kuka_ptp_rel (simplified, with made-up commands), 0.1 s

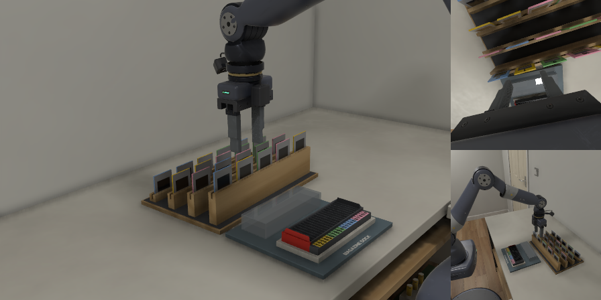R joints -4 48 67 0 66 -7, 602 39 149, -1 0 -100, 20 -98 0, 57. Torso joints 540. Base. Camera -107 641 458, 75 -58 -33, -62 -78 -3

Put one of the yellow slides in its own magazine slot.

PTP_REL {A1 -0.03, A2 0.66, A3 0.44, A4 0.00, A5 -1.10, A6 0.03}
